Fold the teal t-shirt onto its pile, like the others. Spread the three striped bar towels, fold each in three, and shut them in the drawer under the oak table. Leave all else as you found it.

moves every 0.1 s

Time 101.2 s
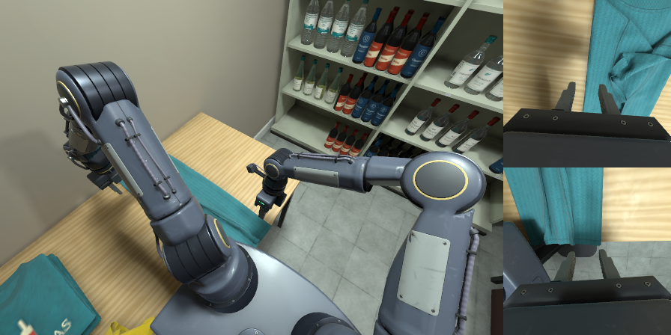C554 R511663322488598484557520580040e574568292 L382663346500600500558500581040e434550326 E534554

hold
hold
hold
R504499498500502500500
R510499498500505499500
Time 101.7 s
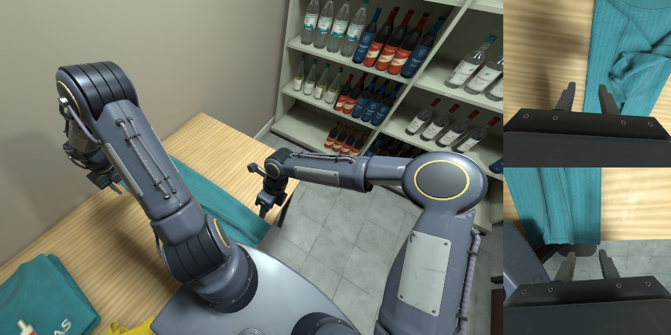C554 R512663322488598484558520579040e574568292 L382664346500600500558500581040e435550326 E534554

R516499497501509499500
R520498496501512498500e514493491
R525497496500514498500e516492489
R527497496500516498500e515490488
R528498495501516498500
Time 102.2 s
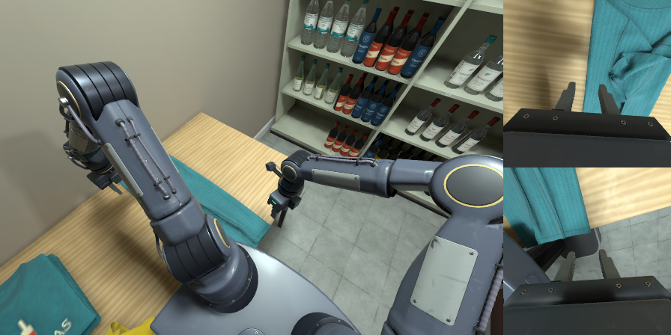C554 R523663321488599488576517563040e581564287 L382664346500600500558500581040e434550326 E534554

R528498495501516498500
R528498495500516498500
R528497496500516498500
R528497496500516497500
R528498496501516497500
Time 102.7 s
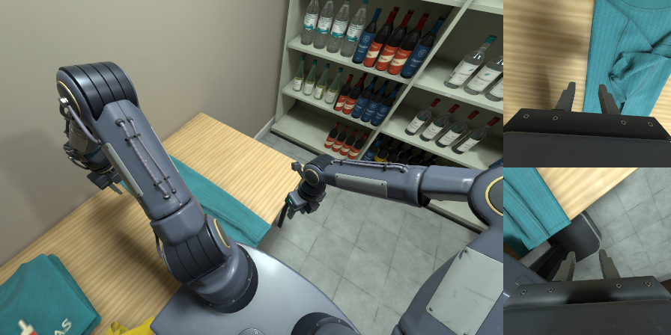C554 R538662319490599491591513539040e587558279 L382664346500600500558500581040e434550326 E534554

R528498495501516498500
R528497495500515498500
R529497495500516498500
R528498496501516498500
R528498496501516497500
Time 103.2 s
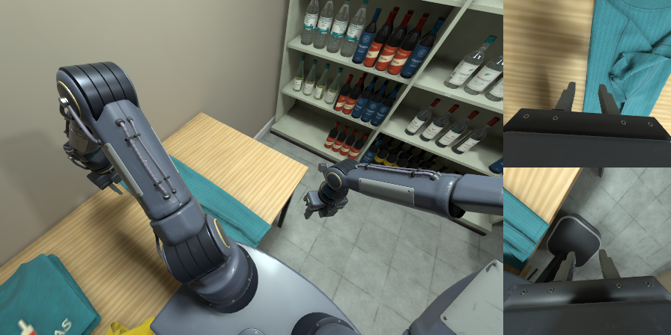C554 R552661317491599495599509512040e592553271 L382664346500600500558500581040e434550326 E534554

R528497496500516497500
R529497495500516498500e508496487
R529498495500516498500e509496486
R529498495501516498500
R528498495501516497500
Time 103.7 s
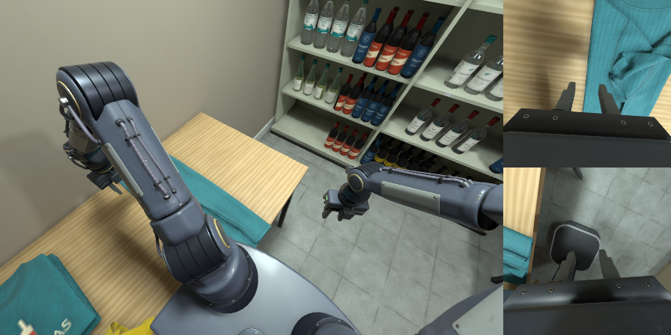C554 R567660316494600498598506483040e595550264 L382664346500600500558500581040e434550326 E534554

R529497495501516497500
R528497496500516498500
R529498496500516498500
R528498495500516498500
R526498495501515498500
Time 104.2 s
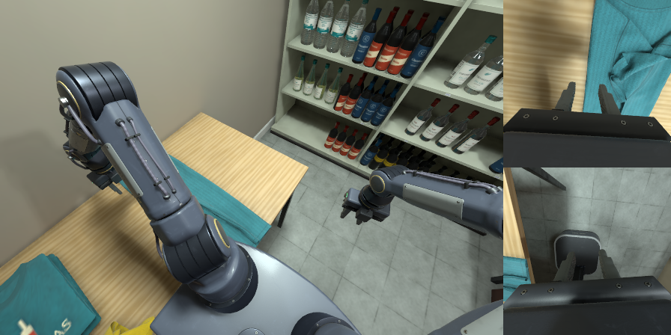C554 R581659314498600499590502456040e597547258 L382664346500600500558500581040e434550326 E534554

R524498496501513498500
R519498497500510498500
R513498497500507498500
R507499498
hold
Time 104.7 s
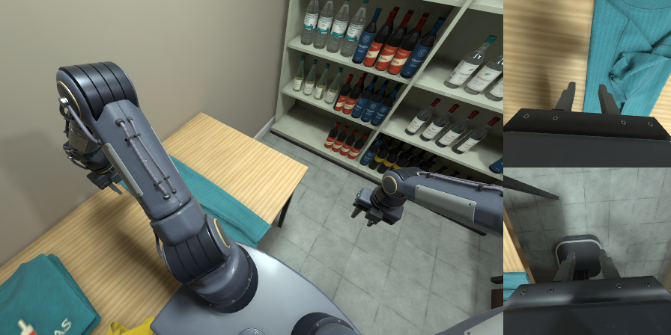C554 R588658313500600500583500444040e597546256 L382664346500600500558500581040e434550326 E534554

R501500498500500500500
R500499498
E498500
E481503
E451508
R500500499 E418514
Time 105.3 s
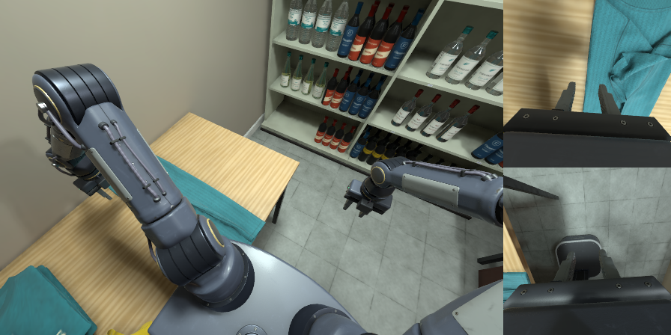C555 R580658322500600500588500453040e594546266 L371663333500600500549500587040e425550319 E529555

E394517
E390518
E406516
E438511
hold
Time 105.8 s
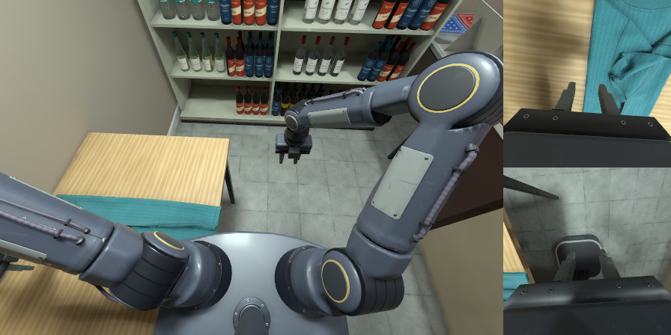C560 R530657351500600500600500498040e568545308 L339662266500600500504500600040e393548278 E501560

hold
hold
hold
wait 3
L501499500
B500500501
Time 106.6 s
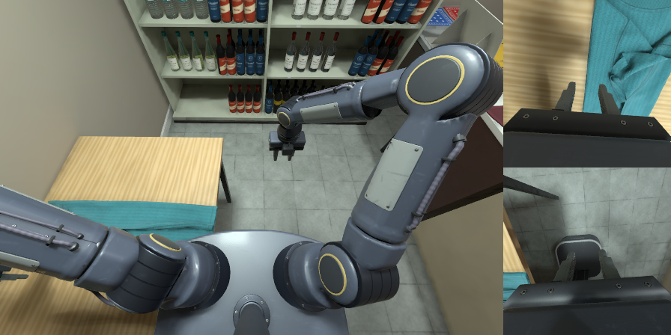C560 R527657351500600500600500501040e566545309 L338662262500600500502500600040e392548275 E500560

L501499500
L501499501 B501500502
L501499502 B501500503
L501499503500501500500 B501499504
L501499502 B501499504
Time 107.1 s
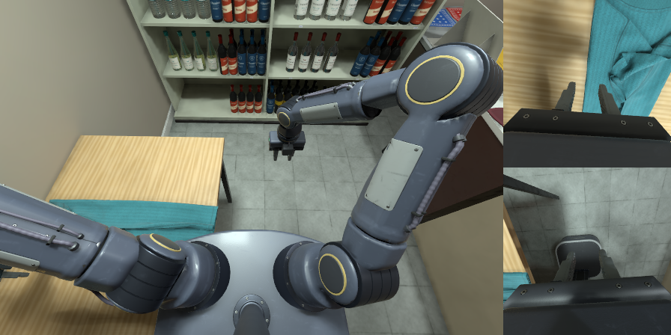C560 R527657351500600500600500501040e566545309 L338662263500600500503500600040e393548276 E500560

L502499502500501500500 B501500505
L502499504500501500500 B501500506
L501500505500501500500 B502499506
L501499505500501500500 B502499507
L502499506500502500500 B502499508
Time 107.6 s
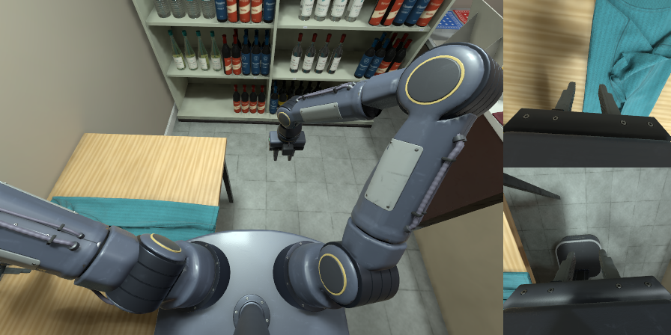C560 R527657351500600500600500501040e566545309 L338662266500600500504500600040e393548277 E500560

L502499506 B502500508
L502499506501502500500 B502500508
L502499507 B502499509
L502499508500502500500 B503499510
L502499508500502500500 B503499511
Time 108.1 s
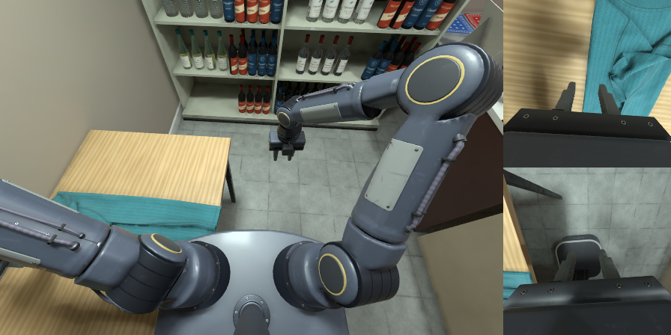C560 R527657351500600500600500501040e566545309 L339662270500600500508500600040e394548278 E500560

L502499509500503500500 B503499512
L502500509 B503499512
L503499509500502501500 B503499512
L503499510500503501500 B503499513
L503499511500503500500 B504499514
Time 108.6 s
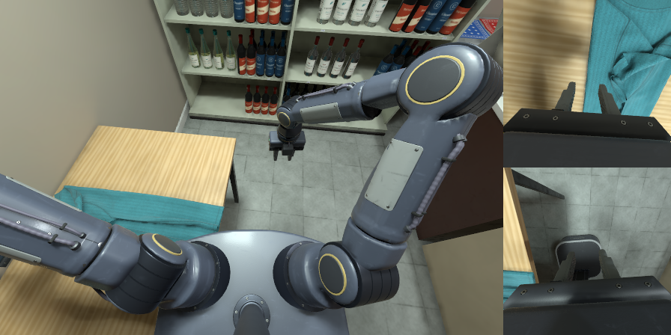C560 R527657351500600500600500501040e567545309 L340662275500600500513500599040e395548279 E500560

L503499511500503500500 B504499515
L503499512500503500500 B504499515
L504499511500503500500 B504499516
L504499512501503500500 B504499515
L504499513501503500500 B504498516
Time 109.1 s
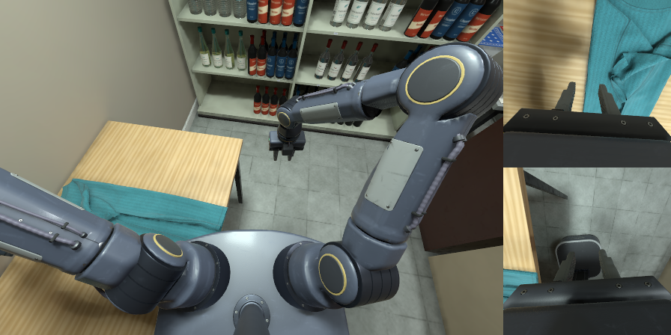C560 R527657351500600500600500501040e567545309 L341662281500600500518500598040e396547281 E500560

L504499514500503500500 B504498517
L504498514500504500500 B505498518
L505499513500504500500 B505499518
L505499514500504500500 B505499519
L506500514500503500500 B504499519
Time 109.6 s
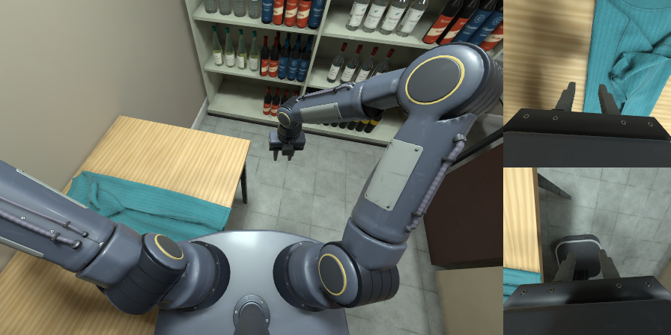C560 R527657351500600500600500501040e567545309 L343662289500600500524500597040e397547284 E500560

L505499514500504500500 B505498519
L506499515500504500500 B505498520
L507499517500504500500 B505498521
L507499516501504500500 B505498521
L507499515501504500500 B506498521
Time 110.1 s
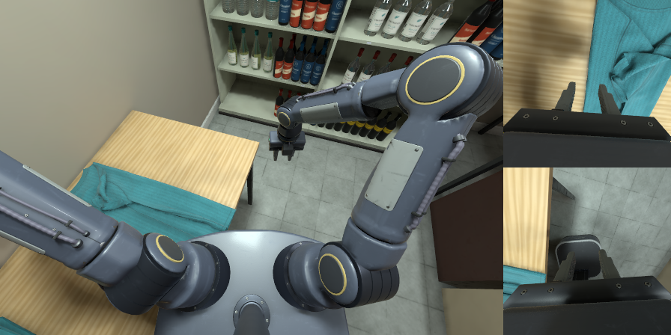C560 R527657351500600500600500501040e567545309 L346662298500600500531499595040e399547286 E500560

L508499516500504500500 B506499521
L509499517500505500500 B506499521
L509499517500505500500 B506498523
L509499516500504500500 B506498524
L509499517500504501500 B506498523
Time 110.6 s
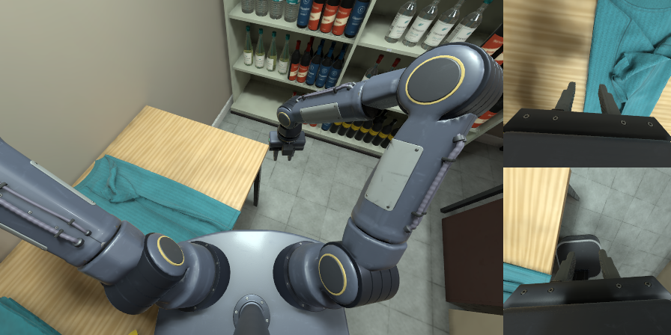C560 R527657351500600500600500501040e567545308 L350662306500600500538500592040e401547289 E500560

L509499517500505500500 B506498523
L510499517500505500500 B506498523
L511499517501505500500 B506498525
L511499517501505500500 B506498525
L511499517500505500500 B506498525
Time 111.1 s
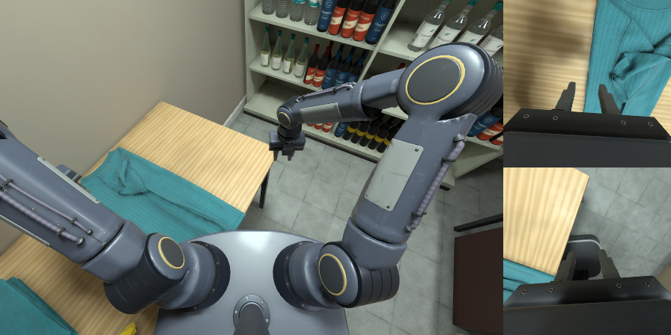C560 R527657351500600500600500501040e567545308 L355662316500600500546499589040e403547292 E500560

L512499517500505500500 B506498525
L513499518500505500500 B507498525
L513499517500505500500 B507498525
L513499517500505500500 B507498525
L513499517500505500500 B506498526
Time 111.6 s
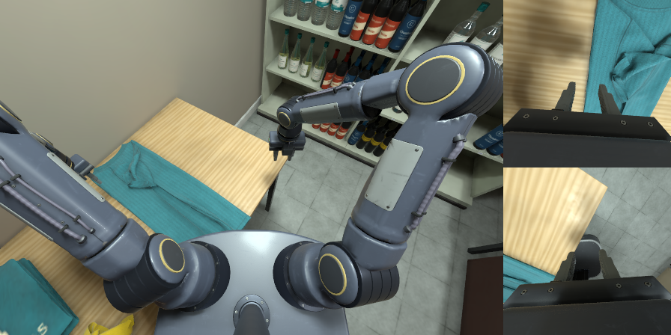C560 R527657351500600500600500501040e567545308 L361662325500600500554500584040e406547295 E500560

L514498517500505500500 B506498526
L514498517501505500500 B507498527
L514499516501505500500 B507498526
L515500516500505500500 B507498526
L516499516500505500500 B507498526
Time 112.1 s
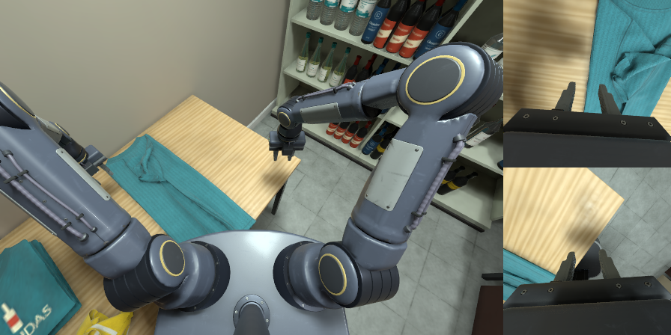C560 R527657351500600500600500501040e567545308 L368662334501600500562500579040e409547298 E500560

L516498516500505500500 B507498527
L516499516500506500500 B507498528
L516500516500505500500 B507498527
L517499515500505500500e510501510 B507498527
L518499515500505500500 B507498527
